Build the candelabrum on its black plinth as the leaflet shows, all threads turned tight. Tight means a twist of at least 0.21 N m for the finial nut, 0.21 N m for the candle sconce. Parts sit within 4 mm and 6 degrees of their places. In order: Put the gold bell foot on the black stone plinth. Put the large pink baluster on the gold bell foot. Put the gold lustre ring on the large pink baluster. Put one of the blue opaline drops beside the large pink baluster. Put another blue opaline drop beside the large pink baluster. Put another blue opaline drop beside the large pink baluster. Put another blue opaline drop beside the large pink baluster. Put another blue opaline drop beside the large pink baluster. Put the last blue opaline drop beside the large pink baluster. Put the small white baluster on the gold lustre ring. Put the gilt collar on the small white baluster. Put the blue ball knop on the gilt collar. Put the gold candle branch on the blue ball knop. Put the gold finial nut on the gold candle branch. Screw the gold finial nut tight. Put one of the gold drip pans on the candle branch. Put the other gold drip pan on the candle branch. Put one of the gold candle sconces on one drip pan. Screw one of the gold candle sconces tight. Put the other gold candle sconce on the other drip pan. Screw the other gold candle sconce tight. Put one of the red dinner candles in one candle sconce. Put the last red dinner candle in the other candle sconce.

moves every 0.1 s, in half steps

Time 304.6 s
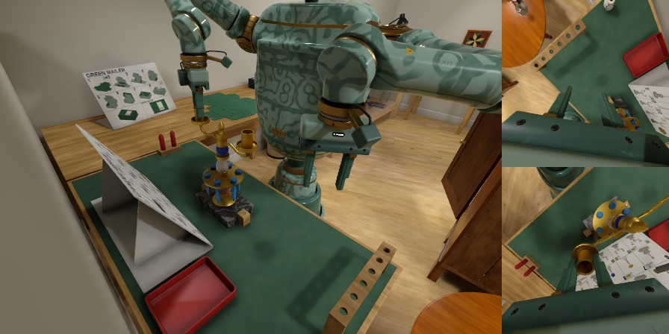C534 R463567419499600501528501404029e439478477 L536570340499600500401499510050e609522339

R502502502500584500500
R502502502500558500500e510488496
R502502500500530500500
hold
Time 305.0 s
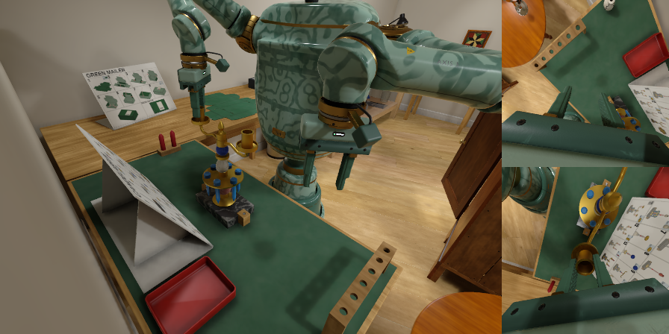C534 R463567419499600501482501402029e441476477 L536570340499600500401499510050e609522339

hold
R500500500500500500500
hold
hold
hold
R500500500500500500500
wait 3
R500500500500496500510
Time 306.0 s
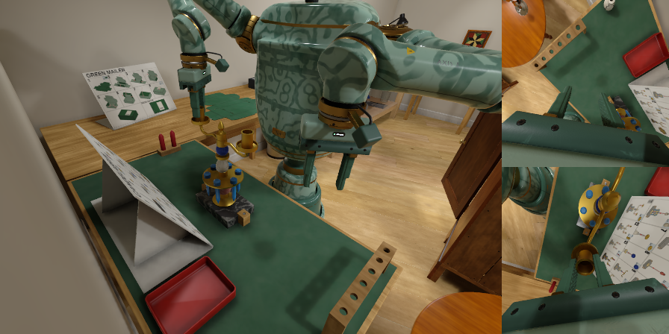C534 R463567419499600501481501402029e441476477 L536570340499600500401499510050e609522339

R502500500500476500500
R502500500500454500500
R502500502500426500500
R502500502500404500500
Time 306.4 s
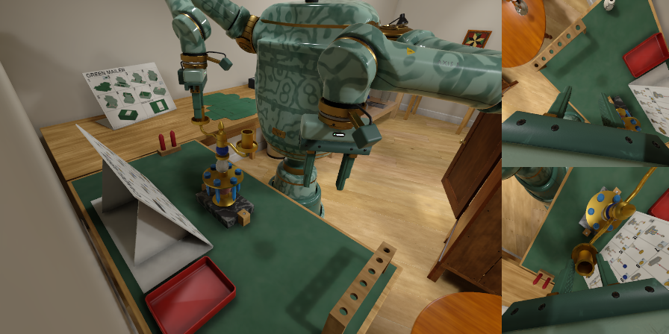C534 R464567419499600501516501401039e438480477 L536570340499600500401499510050e609522339

R500500502500396500500
R500500502502394500500
R500500500502392500500
R500498500500394500500
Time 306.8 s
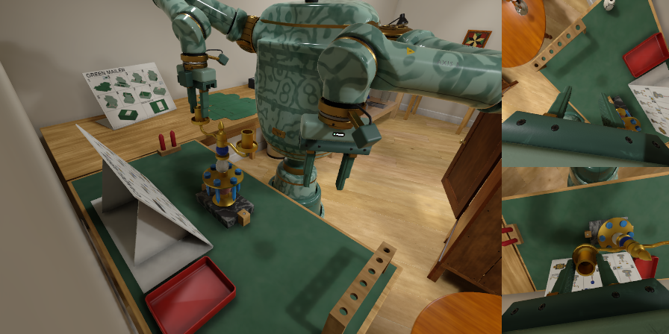C534 R464567419499600501577501436039e433489479 L536570340499600500401499510050e609522339

R500498500500394500500
R500500502500394500500
R500500502500394500500
R502500500500394500500
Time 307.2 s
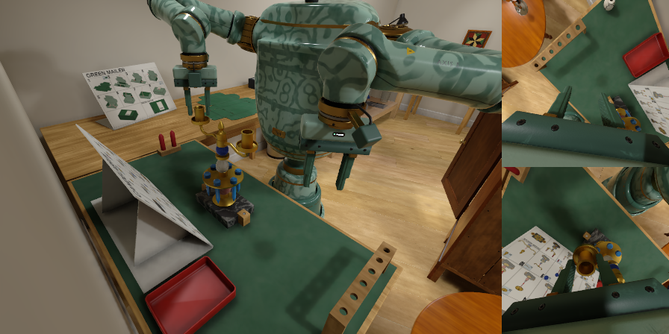C534 R463567419499600501597501523039e429497480 L536570340499600500401499510050e609522339

R502500500500394500500
R500500502500394500500
R500500502500394500500
R500500500500394502500
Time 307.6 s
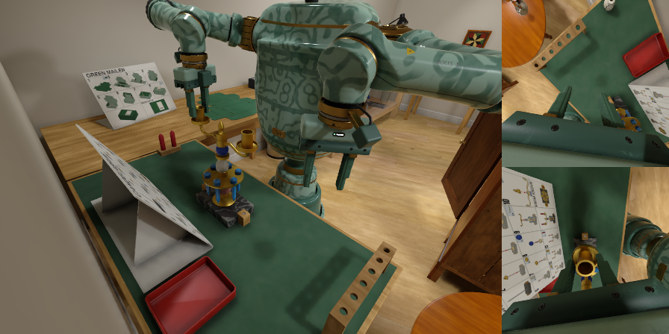C534 R463567419499600501549500587039e427506480 L536570340499600500401499510050e609522339

R500498500500396502500
R500498502500394500500
R500500502500394500500
R500500502500394500500
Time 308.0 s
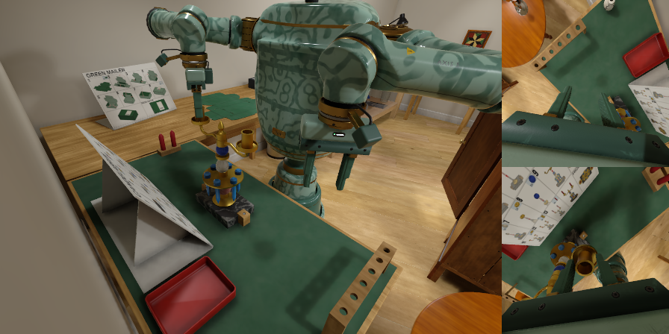C534 R463566419499600501470499595039e426513480 L536570340499600500401499510050e609522339

R502500500500394500500
R502500500500394500500
R500500500500394500500e502542494
R500500502500394500500
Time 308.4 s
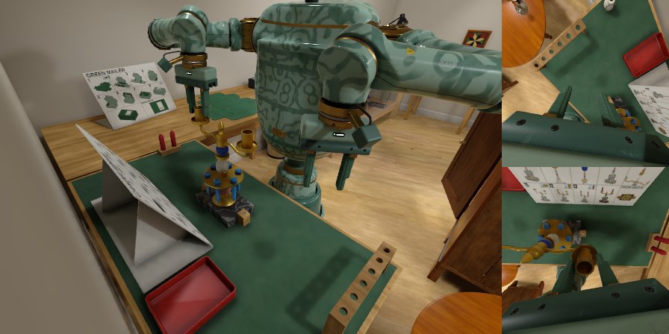C534 R463566419499600501409499542039e426522479 L536570340499600500401499510050e609522339

R500500502500394500500
R500498500500394500500
R500500500500400500500
R500500502500408500500
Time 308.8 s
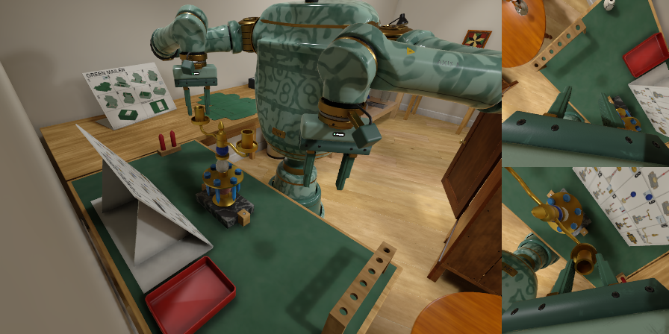C534 R463566419499600501407500464039e427529477 L536570340499600500401499510050e609522339

R500500502500426500500
R502500500500448500461e502508498
R502498500500486500500
R500498500500526500500
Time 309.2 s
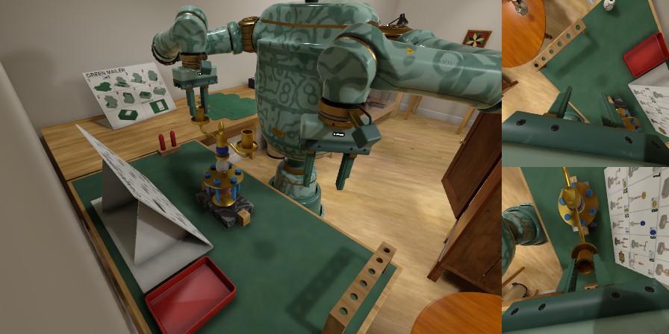C534 R463567419499600501427500432029e428532477 L536570340499600500401499510050e609522339

R500498500500566500500
R500498500500594500500
R500498500500606500500
R500498500500608502500
